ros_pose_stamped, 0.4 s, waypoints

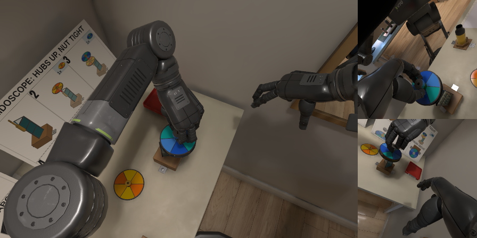R 414 -268 245, 0 0 -100, 83 56 0, 96, tips 15 -12 123, 23 106 124, 6 106 125, -10 41 66, -22 39 60. L 475 -34 207, 0 0 -100, 97 25 0, 20, tips 15 -29 125, 24 -65 126, 6 -64 126, -10 -40 66, -21 -40 59. Base. Camera 256 49 691, 46 -18 -87, -37 -93 -1
right_pose: {position: {x: 0.4136, y: -0.2680, z: 0.2451}, orientation: {x: -0.471, y: -0.882, z: -0.001, w: 0.000}}
right_gripper: {position: 0.0960}
right_thumb: {thumb_x: 0.0151, thumb_y: -0.0123, thumb_z: 0.1230}
right_index: {index_x: 0.0232, index_y: 0.1055, index_z: 0.1243}
right_middle: {middle_x: 0.0060, middle_y: 0.1063, middle_z: 0.1253}
right_ring: {ring_x: -0.0100, ring_y: 0.0406, ring_z: 0.0664}
right_little: {little_x: -0.0216, little_y: 0.0389, little_z: 0.0598}
left_pose: {position: {x: 0.4752, y: -0.0336, z: 0.2072}, orientation: {x: -0.614, y: -0.789, z: -0.002, w: 0.001}}
left_gripper: {position: 0.0205}
left_thumb: {thumb_x: 0.0150, thumb_y: -0.0292, thumb_z: 0.1251}
left_index: {index_x: 0.0237, index_y: -0.0649, index_z: 0.1258}
left_middle: {middle_x: 0.0060, middle_y: -0.0645, middle_z: 0.1258}
left_ring: {ring_x: -0.0097, ring_y: -0.0404, ring_z: 0.0664}
left_little: {little_x: -0.0213, little_y: -0.0395, little_z: 0.0592}
base: {forward: 0.0000, left: 0.0000, turn_left: 0.000}

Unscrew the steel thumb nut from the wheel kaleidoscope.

right_pose: {position: {x: 0.4138, y: -0.2681, z: 0.2450}, orientation: {x: -0.471, y: -0.882, z: -0.001, w: 0.001}}
right_thumb: {thumb_x: 0.0149, thumb_y: -0.0120, thumb_z: 0.1231}
right_middle: {middle_x: 0.0055, middle_y: 0.1063, middle_z: 0.1253}
right_ring: {ring_x: -0.0098, ring_y: 0.0402, ring_z: 0.0667}
right_little: {little_x: -0.0214, little_y: 0.0388, little_z: 0.0596}
left_pose: {position: {x: 0.4757, y: -0.0330, z: 0.2073}, orientation: {x: -0.474, y: -0.880, z: -0.003, w: -0.002}}
left_gripper: {position: 0.0033}
left_thumb: {thumb_x: 0.0161, thumb_y: -0.0432, thumb_z: 0.1209}
left_index: {index_x: 0.0228, index_y: -0.0588, index_z: 0.1237}
left_middle: {middle_x: 0.0060, middle_y: -0.0593, middle_z: 0.1237}
left_ring: {ring_x: -0.0097, ring_y: -0.0404, ring_z: 0.0634}
left_little: {little_x: -0.0203, little_y: -0.0395, little_z: 0.0560}
base: {forward: 0.0001, left: -0.0001, turn_left: 0.000}
